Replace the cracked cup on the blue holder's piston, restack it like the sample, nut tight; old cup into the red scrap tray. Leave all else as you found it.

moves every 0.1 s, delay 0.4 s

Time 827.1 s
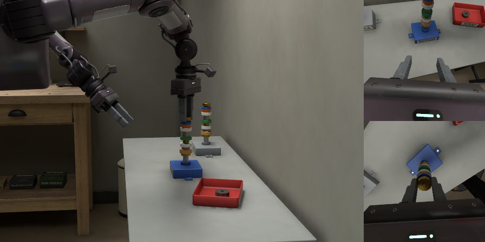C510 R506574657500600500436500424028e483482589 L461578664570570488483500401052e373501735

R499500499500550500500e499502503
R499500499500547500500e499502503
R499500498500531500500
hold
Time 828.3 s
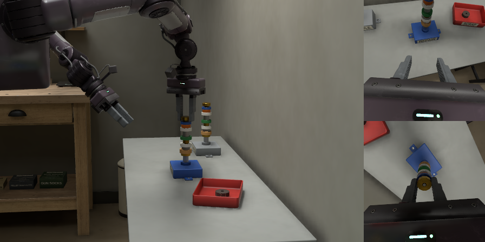C510 R506574657500600500415500553029e484483589 L461578664570570488483500401052e373501735

R499499498500501500521
R499498498
hold
hold
hold
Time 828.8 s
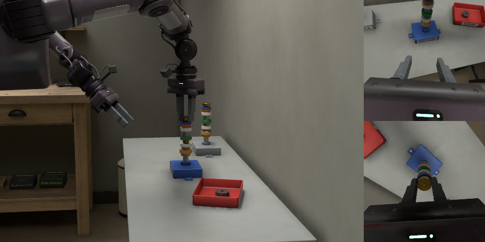C510 R506574657500600500421500562028e483482589 L461578664570570488483500401052e373501735

R499498499
R500493499
R499486498e497490501
R497475496500498500500e496481497
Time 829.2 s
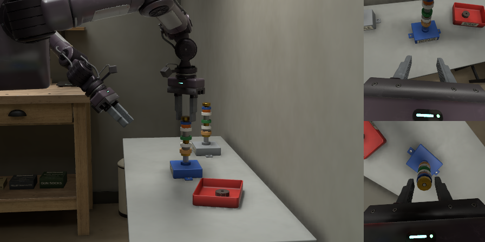C510 R505574657500600500422500562050e483482589 L461578664570570488483500401052e373501735

R494466493500494500500e495474493
R489463487500487500500e494468488
R484466481500481500500e495468480
R482469478500479500500e495471478
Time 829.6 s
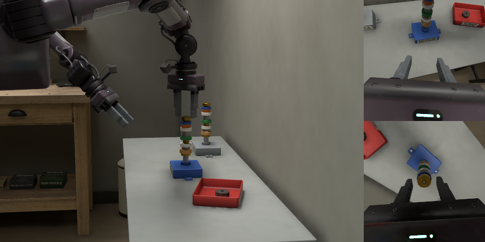C510 R505568657500600500421500561050e483478588 L461578665570571488483500401052e373501735

R483471480500480500500
R487478485500484501500
R492487490500490501500
R496494495
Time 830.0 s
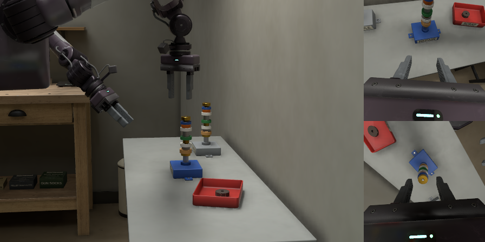C510 R499553650500600500408500540050e481463579 L461578664570570488483500401052e373501735

R499498498500499500500
hold
hold
hold
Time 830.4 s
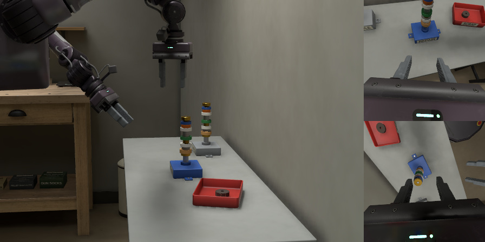C510 R496547646500600500403500524050e479458574 L461578664570570488483500401052e373501735

hold
hold
hold
hold
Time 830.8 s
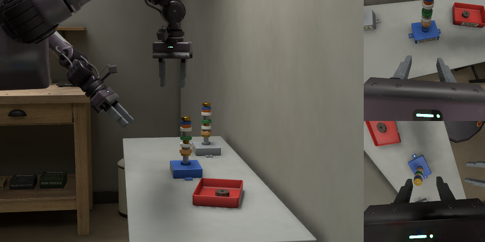C510 R496547646500600500403500524050e479458574 L461578665570570488483500401052e373501735

hold
hold
hold
hold
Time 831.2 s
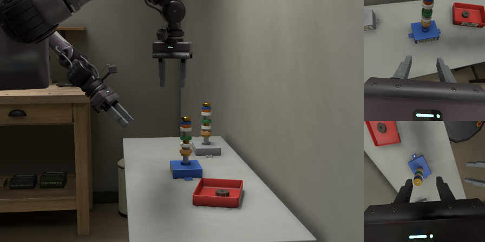C510 R496547646500600500403500524050e479458574 L461578664570570488483500401052e373501735

done
